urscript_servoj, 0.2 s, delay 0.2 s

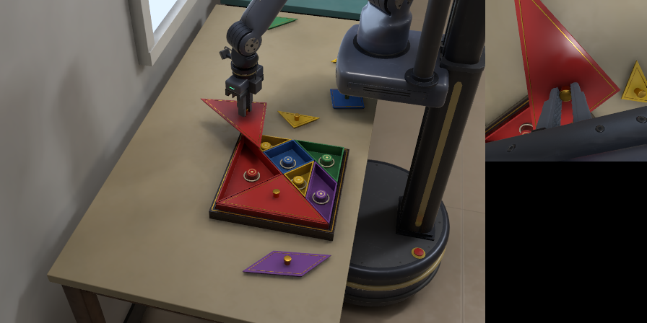R joints -44 49 89 -1 42 65, 390 317 102, 1 -1 -100, -34 -94 1, 17. Torso joints 582. Base. Camera 55 1515 1075, 20 -70 -68, -97 -26 -2
servoj([-0.7718, 0.8612, 1.5573, -0.0219, 0.7250, 1.1375])
rq_move(217)
set_torso([0.582])
set_base([0.000, 0.000, 0.0000])

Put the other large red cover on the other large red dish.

servoj([-0.9574, 0.9499, 1.3565, -0.0173, 0.8398, 1.8560])
rq_move(255)
